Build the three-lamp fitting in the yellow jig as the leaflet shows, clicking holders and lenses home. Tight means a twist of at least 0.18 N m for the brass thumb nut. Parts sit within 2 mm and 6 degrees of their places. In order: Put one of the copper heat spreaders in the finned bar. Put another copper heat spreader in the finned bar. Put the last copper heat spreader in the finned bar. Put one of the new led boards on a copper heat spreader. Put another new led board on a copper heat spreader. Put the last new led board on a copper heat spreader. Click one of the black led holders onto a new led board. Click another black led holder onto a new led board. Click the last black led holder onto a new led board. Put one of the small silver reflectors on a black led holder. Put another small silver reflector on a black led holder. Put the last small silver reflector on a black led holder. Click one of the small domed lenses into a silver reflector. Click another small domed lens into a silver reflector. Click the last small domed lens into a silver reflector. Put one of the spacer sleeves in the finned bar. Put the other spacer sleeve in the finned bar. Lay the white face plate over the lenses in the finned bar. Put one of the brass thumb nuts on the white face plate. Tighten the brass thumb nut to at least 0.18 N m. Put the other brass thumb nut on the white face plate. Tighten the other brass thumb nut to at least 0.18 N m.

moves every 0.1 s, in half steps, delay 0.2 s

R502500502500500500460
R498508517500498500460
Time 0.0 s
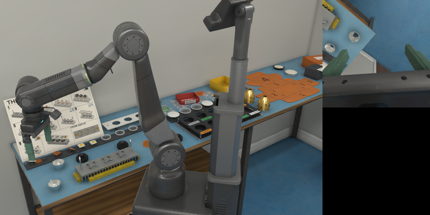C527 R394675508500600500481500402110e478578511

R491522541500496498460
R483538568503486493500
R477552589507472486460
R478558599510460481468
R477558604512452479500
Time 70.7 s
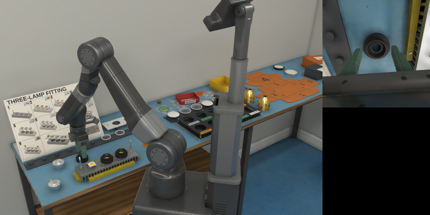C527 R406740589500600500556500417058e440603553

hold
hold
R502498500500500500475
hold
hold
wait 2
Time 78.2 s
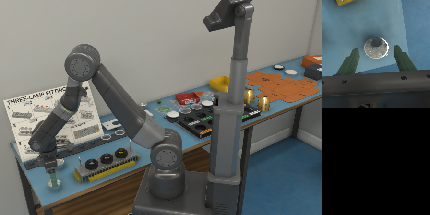C527 R389735537501600500533500405066e435600520

R502508500
hold
hold
hold
hold
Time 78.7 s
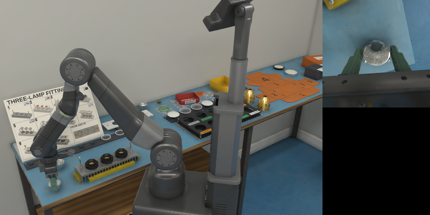C527 R389740537500600500529500404050e433601520

R507472503500498500500
R519446504500496500500
R549430509500490500500
R577428513500482500500
R589430521500480500500
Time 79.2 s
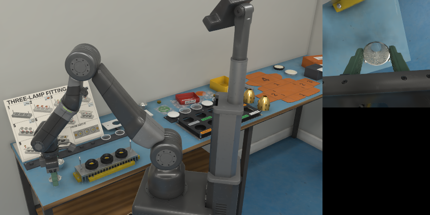C527 R396728538500600500535500406050e442594520

R593436528500480498500
R590450543500480498500
R585464559500480500500
R565488577500484500500
R542512587502488500500
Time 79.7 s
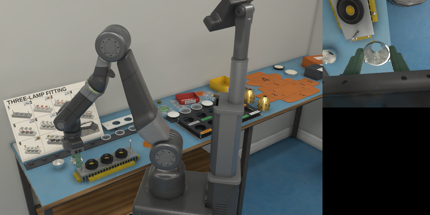C527 R419714550499600500552500415050e467581524

R521528575502492498500
R508532552
R500522527
hold
hold
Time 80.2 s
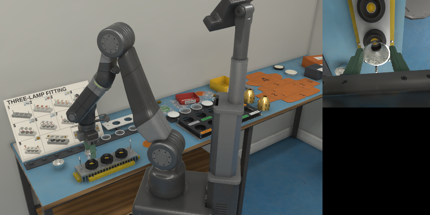C527 R423720564500600500556500417050e463584533

hold
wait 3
R500498498
hold
hold
hold
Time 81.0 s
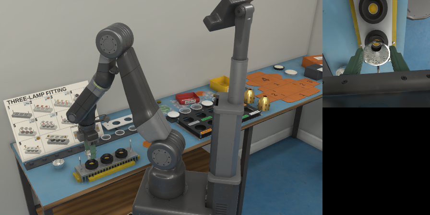C527 R423720564500600500556500417050e463584533

R502514500
R502526500
R500528500
R502522500500500500509
R502516498
hold
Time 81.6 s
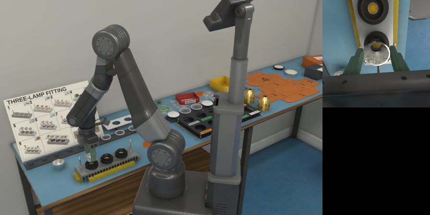C527 R423725564500600500556500417050e458586535

R502502500
hold
hold
hold
hold
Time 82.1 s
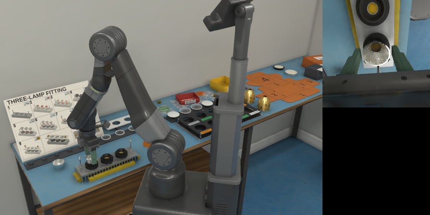C527 R423727564500600500556500417059e457587535

hold
R500470500
R490442502500500502507
R456434514
R416448527500500500500
R395490526
R390530521
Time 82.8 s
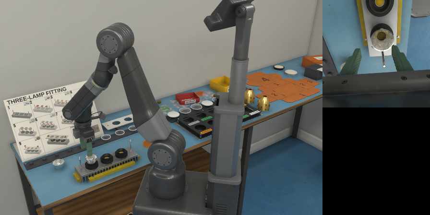C527 R413715567500600500556500417066e461584533

R393556518
R404566518
R424562515
R447548510
R474526504
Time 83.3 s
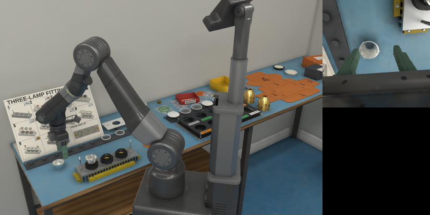C527 R386728573501600500556500417066e438600539

hold
hold
hold
R502506500500462500500
R504514499500430500500
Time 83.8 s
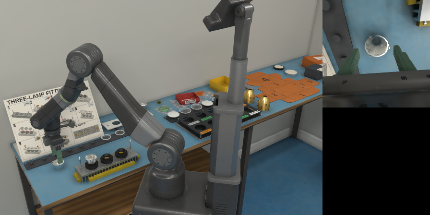C527 R383732573500600500559500419066e435603540

R502526500500442500500
R502532500500470500500
R502526498
R502516498500498502482
R502508500
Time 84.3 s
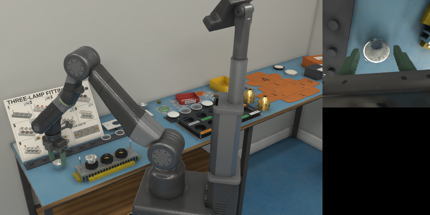C527 R383738573500600500584500445066e431607541

hold
hold
hold
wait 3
R506476501
R519452502500504500500
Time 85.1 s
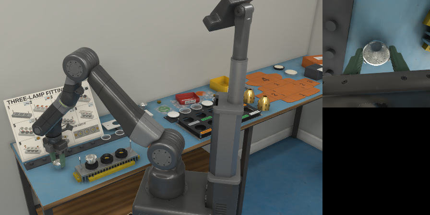C527 R383739573500600500584500445050e431607542

R560442511500512500500
R599446520500520500500
R613446519500524500500
R609448512500526498500
R606448505500526498500
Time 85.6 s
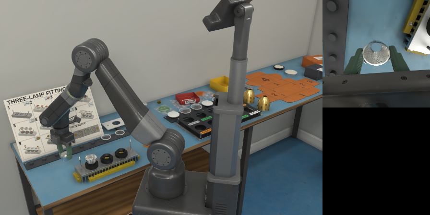C527 R401726577499600500576501435050e447594541

R606452498500526500500
R611474491500524500500
R608496486500520498500
R587514484500514498500
R561520488500508498500
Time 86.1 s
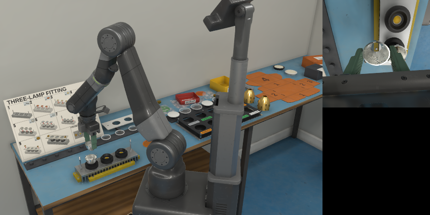C527 R428717576499600500560500420050e468583538

R531514493
hold
hold
hold
R500514500
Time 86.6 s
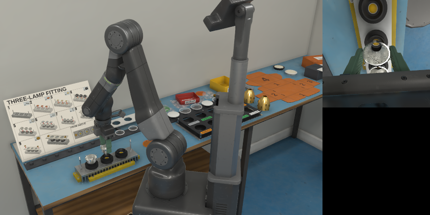C527 R439720574500600500556500417050e470582538

R500526500
R500528500
R502522498502500502509
R502514498
R500506498500500500500
